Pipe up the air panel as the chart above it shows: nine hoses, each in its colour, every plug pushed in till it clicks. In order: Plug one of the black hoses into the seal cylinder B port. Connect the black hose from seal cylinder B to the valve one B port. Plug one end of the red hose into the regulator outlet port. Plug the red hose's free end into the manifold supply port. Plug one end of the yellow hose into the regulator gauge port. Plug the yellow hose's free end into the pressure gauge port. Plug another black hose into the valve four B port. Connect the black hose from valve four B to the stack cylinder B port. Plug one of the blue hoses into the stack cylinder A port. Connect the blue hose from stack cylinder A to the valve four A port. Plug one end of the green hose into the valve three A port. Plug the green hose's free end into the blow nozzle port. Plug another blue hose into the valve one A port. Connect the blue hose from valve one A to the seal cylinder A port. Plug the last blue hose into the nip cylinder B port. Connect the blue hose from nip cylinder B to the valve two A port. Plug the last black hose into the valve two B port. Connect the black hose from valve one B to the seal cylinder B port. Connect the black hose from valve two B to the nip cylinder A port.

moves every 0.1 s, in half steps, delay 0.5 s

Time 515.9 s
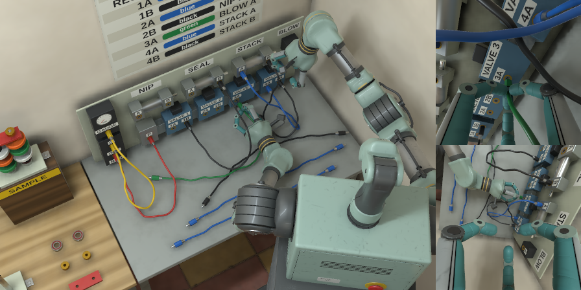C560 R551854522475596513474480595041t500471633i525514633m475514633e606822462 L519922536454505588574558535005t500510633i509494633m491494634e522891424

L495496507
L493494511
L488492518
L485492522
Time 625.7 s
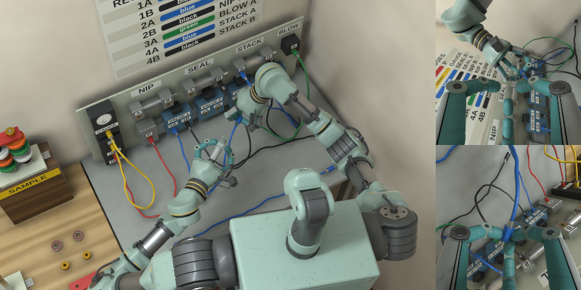C560 R513877498463592510426464557010t500482632i510506631m492506631e587852454 L502863468544500590566567468029t500523632i520489633m481489632e430876364

L518536534493498484500
L524550549489498480500
L531554564488498478500e560536543
L534550573489498480500e559530555
L536536575e552520564
L534524571e545512567
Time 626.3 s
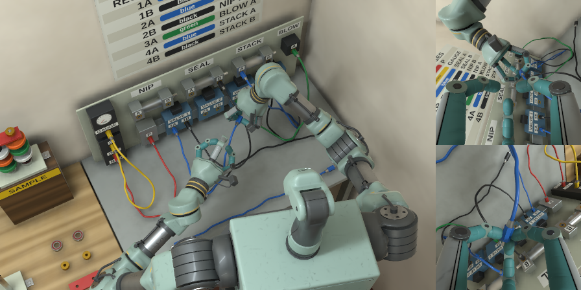C560 R513877498463592510426464557010t500482632i510506631m492506631e587852454 L503864470544500590568565467029t500523632i520489633m481489632e431877365

L532510560498500498500
L526502549
L518498534
L511496520
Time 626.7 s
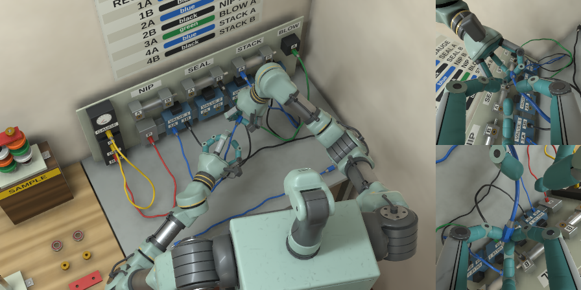C560 R513877498463592510426464557010t500482632i510506631m492506631e587852454 L507873480543500590576555464029t500523632i520489633m481489632e440883370

L507498507
hold
L502498498
Lt500496500i496502500m503502500
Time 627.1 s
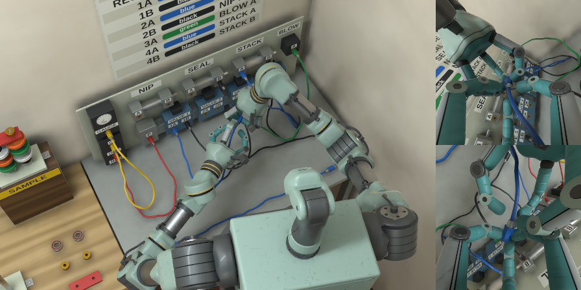C560 R513877498463592510426464557010t500482632i510506631m492506631e587852454 L512875490543500590577553464029t500523632i520489633m480489632e446884379

Lt500495500m504503500
Lt500495500i495503500
Lt500496500i495503500m504502500
Lt500497500i496503500m504502500
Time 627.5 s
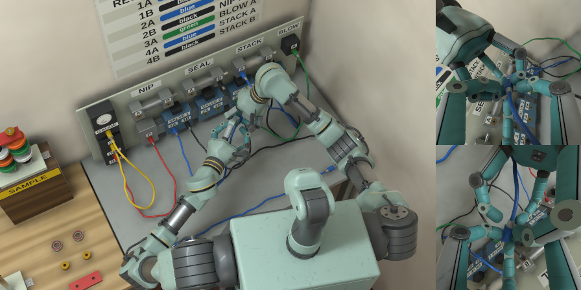C560 R513877498463592510426464557010t500482632i510506631m492506631e587852454 L513875492543500590577553463029t500523632i520489633m480489632e448884382

Lt500497500i495503500m504502500
Lt500496500i495503500m504502500
Lt500496500i495502500m504502500
Lt500496500i495503500m504502500
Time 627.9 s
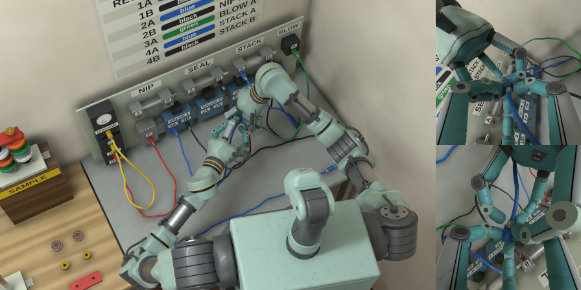C560 R514877498463592510426464557010t500482632i510506631m492506631e587852454 L513875492543500590577553463020t500518632i516491633m484491632e448884382

Lt500501500i500500499m504503500
Lm504503500
Lt500494496i492505493m507504494
Lt500487492i484509487m513507488
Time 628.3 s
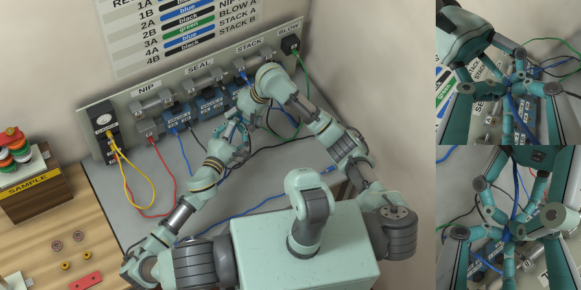C560 R513877498463592510426464557010t500482632i510506631m492506631e587852454 L513875492543500590577553463012t500514632i511494633m488493633e448884382

Lt500487492i483509487m513508487
hold
hold
Rt500509494i498493497m503495496 Li483510487
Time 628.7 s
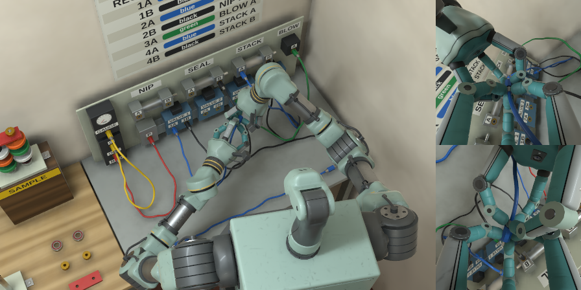C560 R514877498463592510426464557010t500482632i510506631m492506631e587852454 L513875492543500590577553463007t500514633i510494633m491495633e448884382

Rt500503498i499498499m501498499 Lm514508487
Rt500499500i501500500m499500500
Rt500498500i502501500m498501500
Rt500497500i503501500m497501500
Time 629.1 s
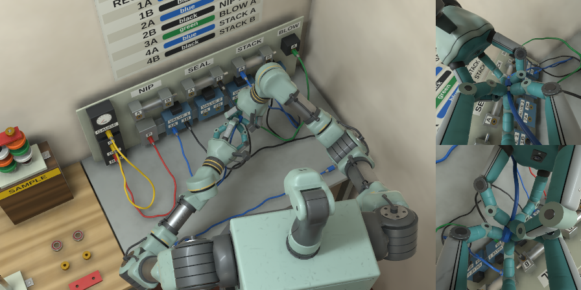C560 R514877498463592510426464557010t500482632i510506631m492506631e587852454 L513875492543500590577553463005t500512633i509494633m492495632e448884382

Rt500496500i504502500m496502500
Rt500488501i513507500m484508500
Rt500490501i512506501m485507501
Rt500496500
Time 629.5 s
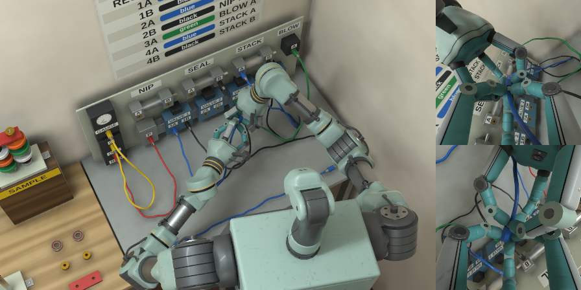C560 R514877498463592510426464557013t500480632i511507632m492506631e587852454 L513875492543500590577553464005t500512633i509495633m492495632e448884382

Rm495502501
hold
hold
R502496498
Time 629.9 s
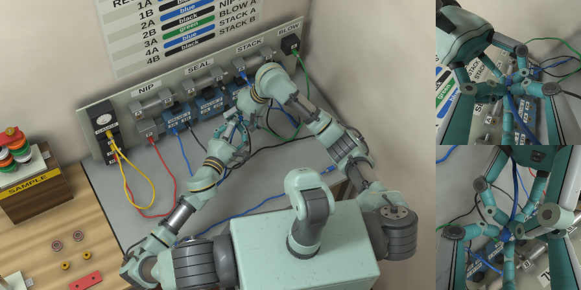C560 R513877498463592510426464557030t500472633i518511632m483511631e587852454 L513875492543500590577553463005t500512633i509495633m492496632e448884382

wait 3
R503494496
R507486495
R511474494
R519454493e512480512
R526440490502500502500e520476516
R535434486505502507500e536482512 L496494501498496502500
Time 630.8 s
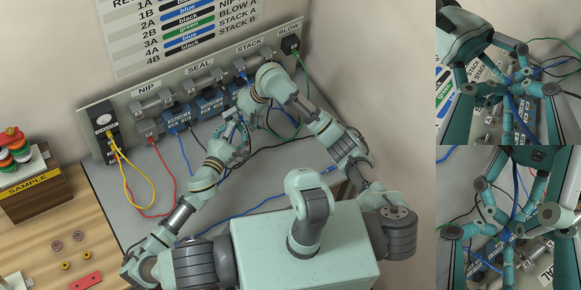C560 R513877498463592510426464557041t500471633i525514632m475514632e587852454 L513875492543500590577553463005t500512633i509495633m492496632e448884382

R544440483507502516500e552498503 L489490504493492505500
R550456478510504524500e566528483 L478482510486486508500
R555470475515504533500e571558464 L469476515480480513500
R560486472517504540500e573582444 L460472521473472516500
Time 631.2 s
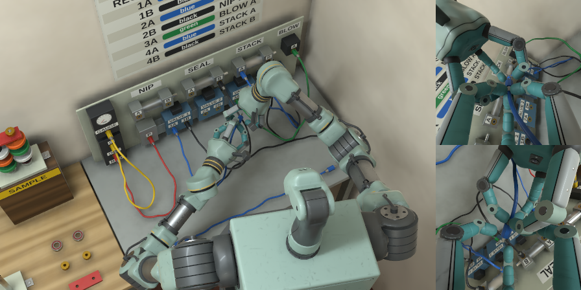C560 R515875497463592510426464557041t500471633i525514632m475514632e588851455 L513875492543500590577553463005t500512633i509495633m492496632e448884382

R560492472519504544500e569594429 L455474523471468517500
R562494472519504544500e562596415 L455480523477464518500
R560494472521504544500e551594407 L460492521485462518500t500486490i482511484m516509486
R560494472521506544500 L464508518495458517500t500487491i483510486m515508487
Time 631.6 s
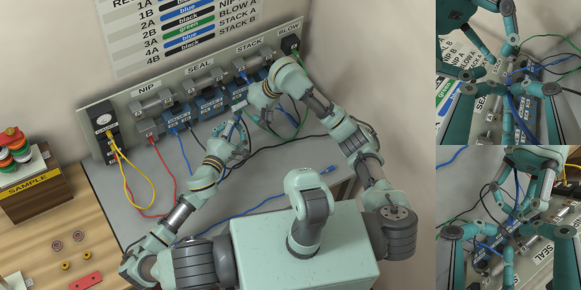C560 R520865495457589513429457556041t500471633i525514632m475514632e596850456 L511875493540504592577553464005t500512633i509495633m492496632e447883383

R558496472521506544500 L467522517505454515500e581538500
R560496472521506544500 L471534515512452514500
R557494474521506544500 L473538514518452515500
R557496474520506546500 L475540514520452516500t500486490i481512483m517509485
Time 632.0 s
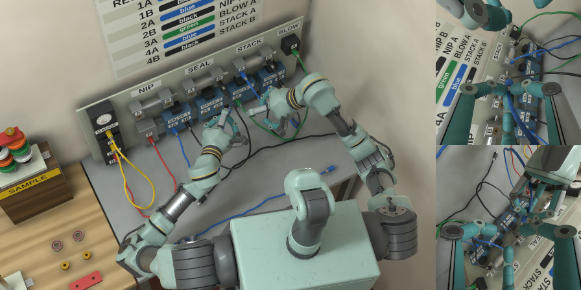C560 R528863492441578521440440553041t500471633i525514632m475514632e608864446 L505872497526518595578554468005t500512633i509495633m492496632e446880390

R555496473520506546500e494562385 L473542514520454516500t500484488i480513481m519510483
R555496473521504544500e485556388 L473540516520454516500t500483486i478513478m520511480
R555496473521504544500 L473538518518458515500t500484488i479513480m519511482
R553496475521506542500 L473530526516464513500t500487491i483511485m515508487
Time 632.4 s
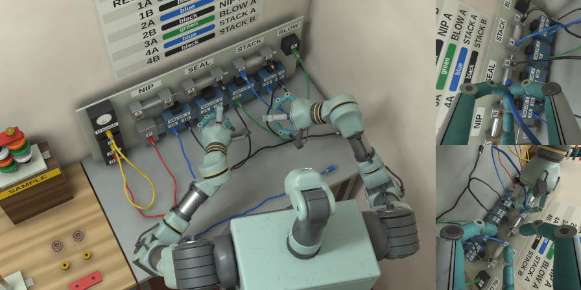C560 R538862488423555532462420546041t500471633i525514632m475514632e615878429 L497874500499521598578562488005t500512633i508494633m492495633e457885391

R549498476517506540500 L469524535512472510500e543488542
R538496480515506531500 L468512545509480508500e522480550
R527496484510504524500 L467506551
R514496490508502514500 L472500544
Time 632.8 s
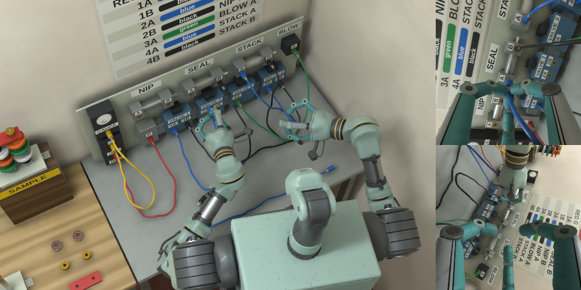C560 R546861484414534538482410539041t500471633i525514632m475514632e615888410 L493880503475512596573567511005t500512633i508494633m492495633e472890389

L478498533
L487496518
hold
hold
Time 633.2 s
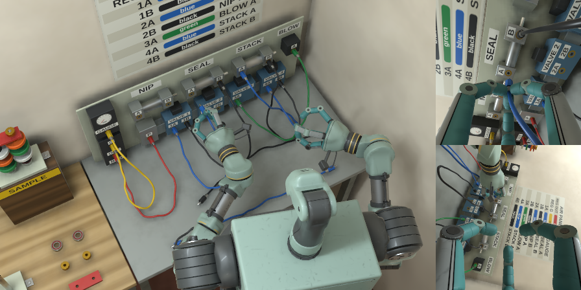C560 R555860480410507544507404528041t500471633i525514632m475514632e612894396 L488886508455501589564570532005t500512633i508494633m492495633e481890394

R498498498
hold
hold
hold
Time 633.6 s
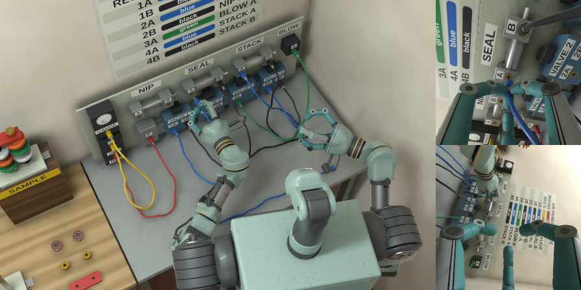C560 R557859480411500545513404525041t500471633i525514632m475514632e611895392 L484886515453500588562571533005t500512633i508494633m492495633e481887399

L498498498
R496496497 L496498497
hold
hold
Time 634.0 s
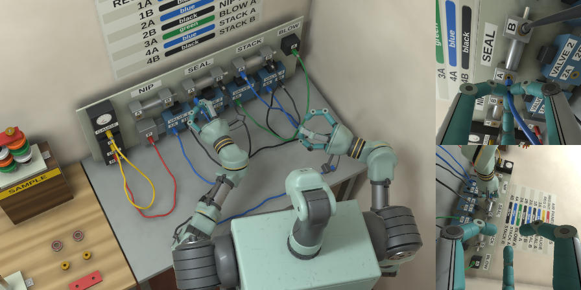C560 R557860480410500545513404525041t500471633i525514632m475514632e611895392 L484886515453500588562571533005t500512633i508494633m492495633e481887400

hold
hold
hold
hold
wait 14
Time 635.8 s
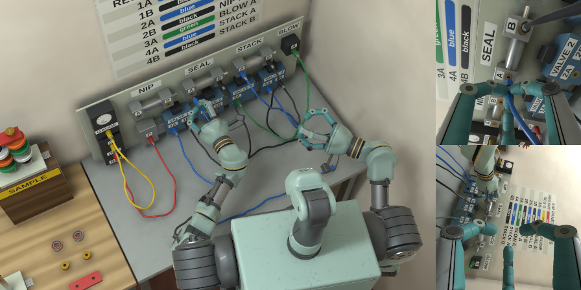C560 R557859480410500545513404525041t500471633i525514632m475514632e611895392 L483886515453500588562571533005t500512633i508494633m492495633e480887399

hold
L498496502
L495496505500502500500
L492496509502504500500
L490496508
L490498508
L493496507
L493498507
L495496505
hold
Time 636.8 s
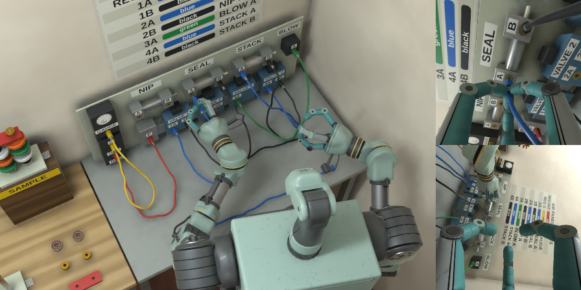C560 R557859480410500545513404525041t500471633i525514632m475514632e611895392 L483886516454499589563571533005t500512633i508494633m492495633e480886400

Lt500485489i481512483m517510485
Lt500484488i479513481m519511483
Lt500482486i478514478m521512480
hold
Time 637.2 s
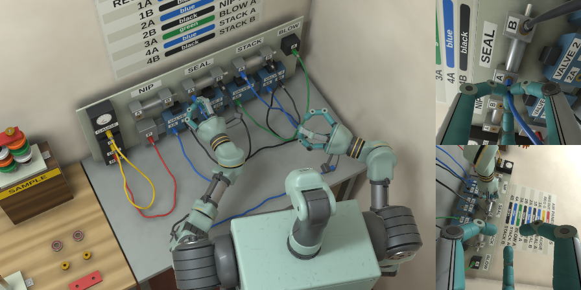C560 R557859480410500545513404525041t500471633i525514632m475514632e611895392 L482886518455499589563571533005t500512633i508494633m492495633e479886401

hold
L493496505
L490496508
L487494514
L482494519
L479492525
L479492525
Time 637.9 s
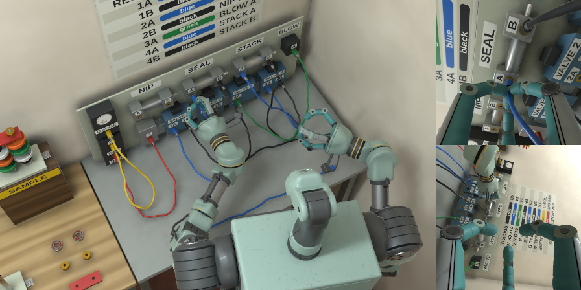C560 R557859480410500545513404525041t500471633i525514632m475514632e610895393 L482886518455499589563571533005t500512633i508494633m492495633e479885401

L475492528
L472494530
hold
L475492528
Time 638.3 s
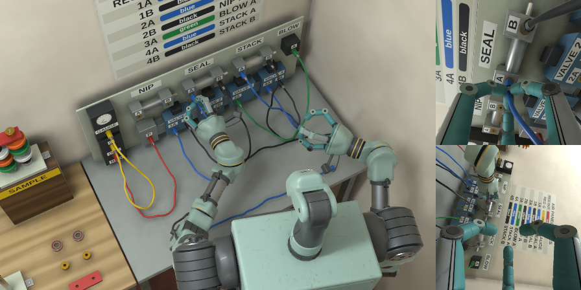C560 R557859479410500545513404525041t500471633i525514632m475514632e610895393 L481886519455499589563571533005t500512633i508494633m491495632e479885403

L480490521502500500500
hold
hold
hold
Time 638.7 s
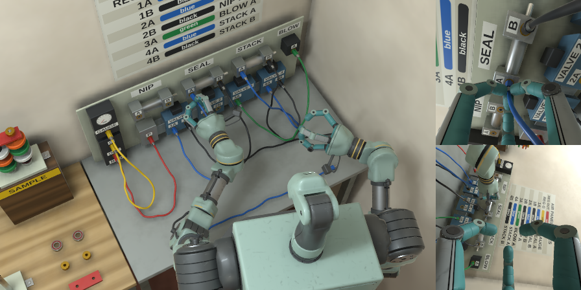C560 R557859479410499545513404524041t500471633i525514632m475514632e610895393 L481886520455499589563571532006t500512633i509494633m491495631e479884404

hold
L490494508
L499496496
L501498494
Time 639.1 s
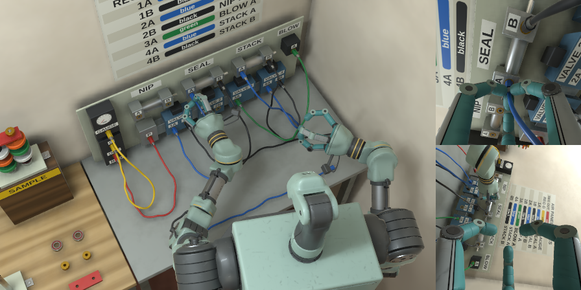C560 R557859479410500545513404524041t500471633i525514632m475514632e610895393 L480886521456499590563571532006t500512632i508494633m491495632e478884404

Lt500483487i478513479m521511481
L501498494t500490492i486509486m513507488
Lt500505498i503500496m497498497
Lt500516500i515492499m486491500
Lt500518501i518491500m483490501
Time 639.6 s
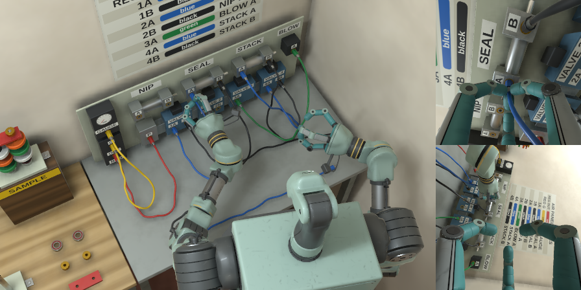C560 R557859480410500545513404525041t500471633i525514632m475514632e610895393 L480886520455499589563571532005t500512633i508494633m491495632e478884404

Lt500514501i516491501
Lt500505500i507496501m493496501
hold
Lt500499500
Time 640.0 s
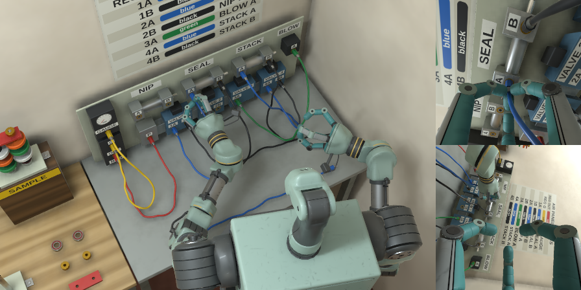C560 R557860480410500545513404525041t500471633i525514632m475514632e610895393 L480886520455499589563571533007t500513632i509494631m491495630e478885403

hold
hold
hold
hold
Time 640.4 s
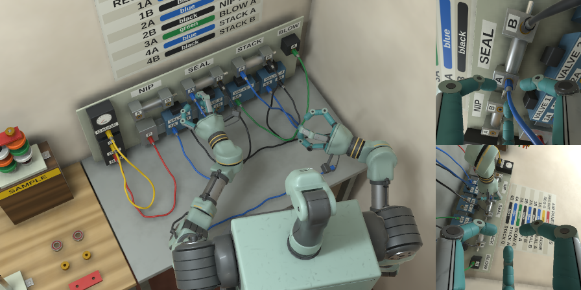C560 R557859480410500545513404525041t500471633i525514632m475514632e611895392 L480886520455499589563571533042t500529633i525485632m475486633e479885403

hold
L501496496
L501496494
L504496489e496500499
L510494477
L514492466
L523484451
L527478438500502502500
L532468424497508508500e485524445
L530458412496514513500e464524437
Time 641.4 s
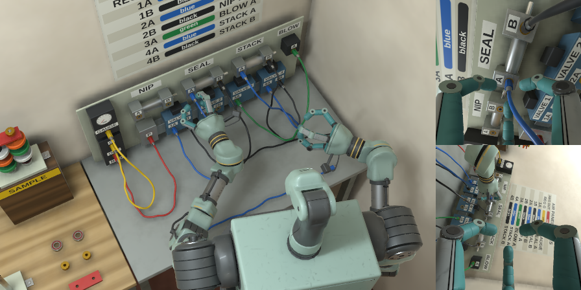C560 R557859480410500545513404525041t500471633i525514632m475514632e611895392 L481886520455499589563571533042t500529633i525485633m475486633e479885402

L527452403493522519500e439518432
L522448398492528525500e423512430
L516450395491532531500e407502431
L512454395492532533500e398492433
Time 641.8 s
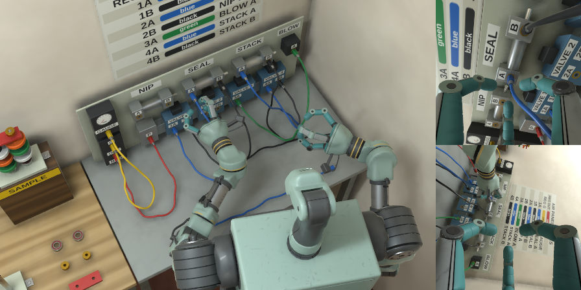C560 R557859480410500545513404525041t500471633i525514632m475514632e611895392 L484884513455499589563571532042t500529633i525485633m475486633e479888397

L507462400494528533500e401484440
L504470409496524532500
L498480429499518526500
L497490447501512518500
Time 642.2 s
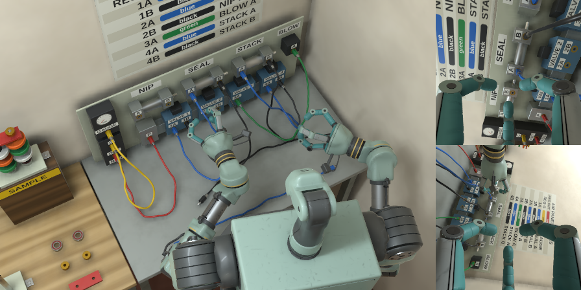C560 R557859480410500545513404525041t500471633i525514632m475514632e611895393 L489879501463499593560576525042t500529633i525485633m475486633e471891386

L497494469500508510500
hold
hold
hold
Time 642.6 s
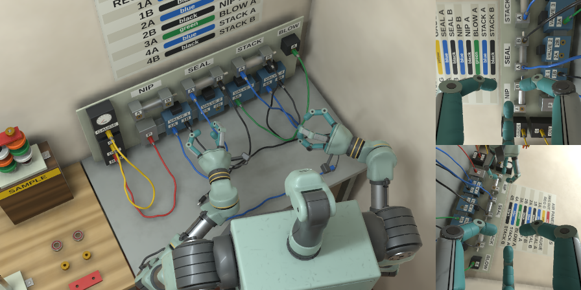C560 R557859480410500545512404525041t500471633i525514632m475514632e611895393 L491871483481498598547588511042t500529633i525485633m475486633e456890376

hold
hold
B500503505
B500511519
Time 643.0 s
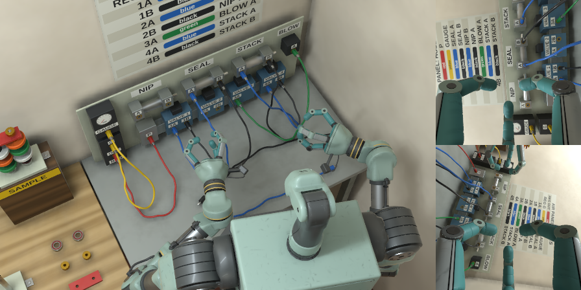C560 R557859480410500545512404525041t500471633i525514632m475514632e611895393 L491870477487497599540591508042t500529633i525485633m475486633e449888371

B499523538
B498532554
B498537562
B498536560
B499530549
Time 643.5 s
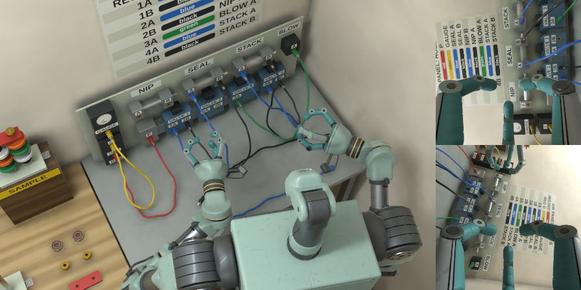C560 R556859480410500544513404525041t500471633i525514632m475514632e610895393 L490870476486497599540591508042t500529633i525485633m475486633e449888371

B499519531
R517500500499500502500
hold
R512500503
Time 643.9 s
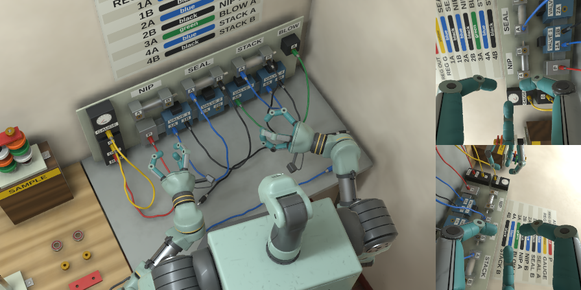C560 R524859477405500530508404526041t500471633i525514632m475514632e594895398 L459870464472497596538591514042t500529633i525485633m475486633e436887355

hold
hold
hold
hold
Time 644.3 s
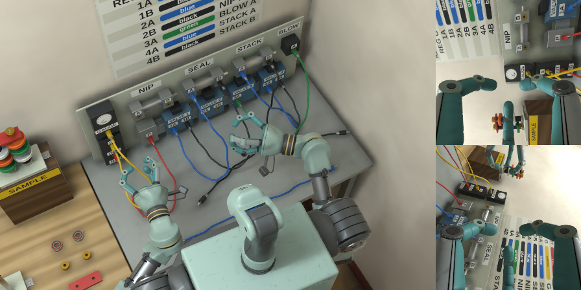C560 R508859473403500523506404527041t500471633i525514632m475514632e582895401 L445870455465497594537591517042t500529633i525485633m475486633e429888343

hold
hold
hold
hold
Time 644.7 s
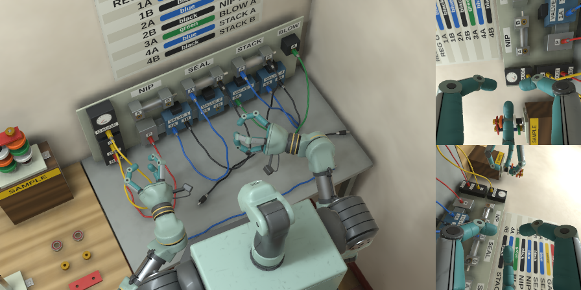C560 R510860474403500523507404527041t500471633i525514632m475514632e582895401 L447870456465497594537591517042t500529633i525485633m475486633e429888344

hold
hold
L500498496496502500500
L502500494489502500500
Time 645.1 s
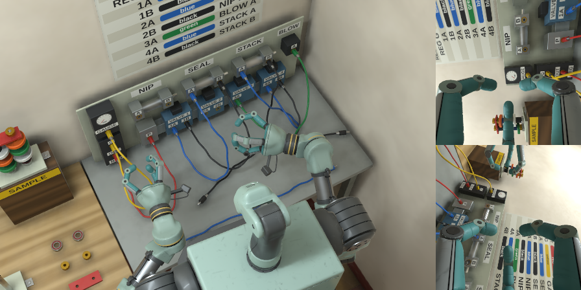C560 R509859473403500523507404527041t500471633i525514632m475514632e582895401 L446870456465497594537591517042t500529633i525485633m475486633e429888343

L503502493480506502500
L504504491471508503500
L505506489462510503500
L505506487455512505500e469480528
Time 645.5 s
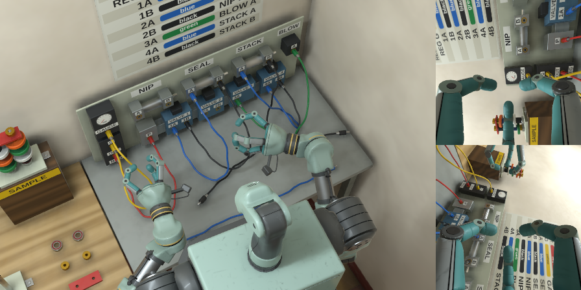C560 R509859474403500523507404527041t500471633i525514632m475514632e582895401 L446870456465497594537591517042t500529633i525485633m475486633e429888343

L506508485452514506500e472480536
L508508486449514507500e475480544
L509510484450514505500e484484548
L509510484450514505500e491484553
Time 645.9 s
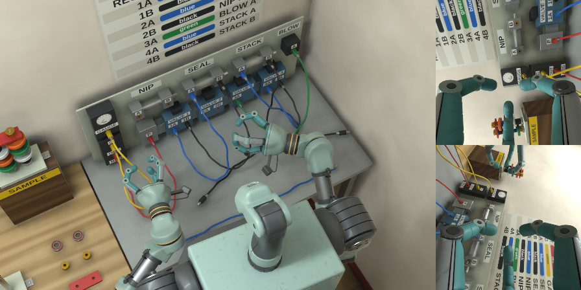C560 R510859474403500523507404527041t500471633i525514632m475514632e582895401 L447871455467505594537593508042t500529633i525485633m475486633e427887344

L509518480449516507500
L507530473451520507500
L506550459454524511500
L504570445460528513500
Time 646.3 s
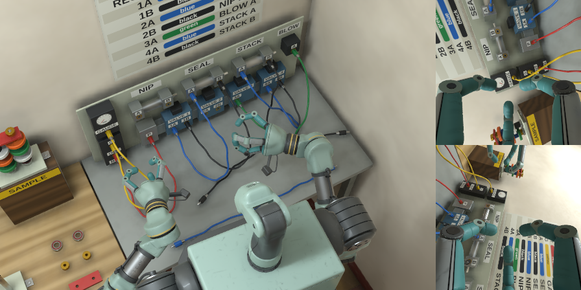C560 R509859474403500523507404527041t500471633i525514632m475514632e582895401 L447874453474531591533592479042t500529633i525485633m475486633e423884348

L500588433462530517500
L500600424464534517500
L500606419466536518500
L500608419466536518500e452466438
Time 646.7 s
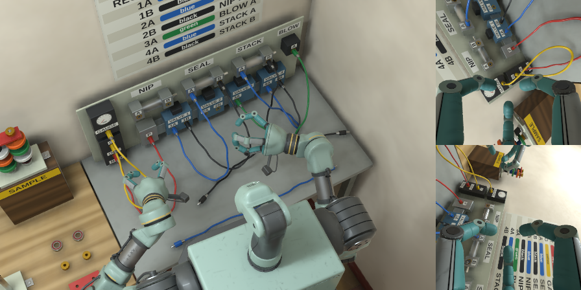C560 R510859474403500523507404527041t500471633i525514632m475514632e582895401 L449878450480554582527583452042t500529633i525485633m475486633e421881355

L504604424467536516500e461468453
L507596431465534516500
L515582443464534513500
L524568458460532511500
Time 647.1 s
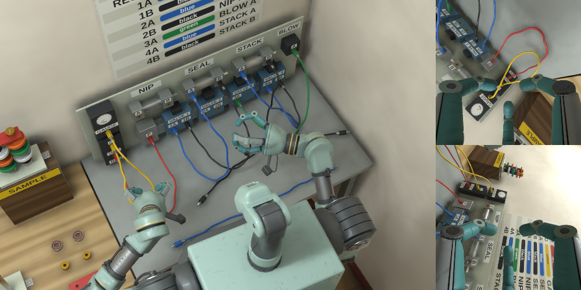C560 R509859474403500523507404527041t500471633i525514632m475514632e582895401 L449892439488569572509573432042t500529633i525485633m475486633e415878349

L531552472459532509500
L540540482456530505500
L544534488456530505500
L545532491455528505500
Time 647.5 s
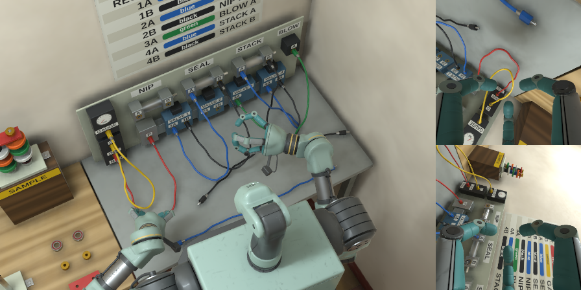C560 R509859474403500523507404527041t500471633i525514632m475514632e582895401 L450909427494580560488559420042t500529633i525485633m475486633e409873340

L544532493455528505500
L543530492456528505500
L540528493459526504500
L538524492464524504500
